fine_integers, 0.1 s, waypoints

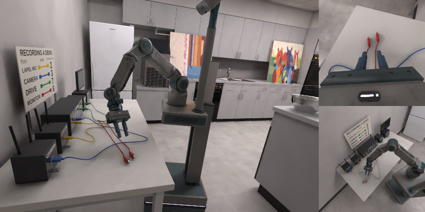R 366 483 86, -40 55 -73, 78 62 4, 27. Base. Camera 213 1207 470, -2 -96 -29, -100 -1 8
36634,48286,8604,-10499,-22099,-4651,2743,0,0,0

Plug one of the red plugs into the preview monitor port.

35392,49577,6863,-10163,-22115,-4229,2743,3,5,-6
